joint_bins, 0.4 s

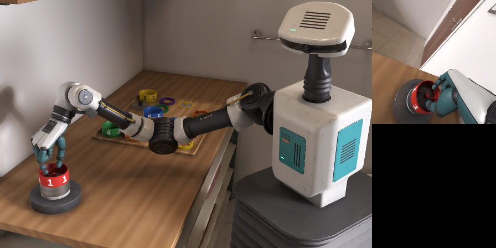R joints 52 43 83 55 -93 -22, 586 -467 915, 1 0 -100, 93 36 1, 18, tips 15 24 124, 16 70 126, 6 44 69, -10 41 61, -22 40 55. Torso joints 227. Base. Camera 857 594 1543, -52 -74 -42, -83 56 4

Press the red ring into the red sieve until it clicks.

113 104 161 32 121 247 62 128 128 128 128 128 128 128 128 132 128 128 131 128 128 130 128 128 128 128
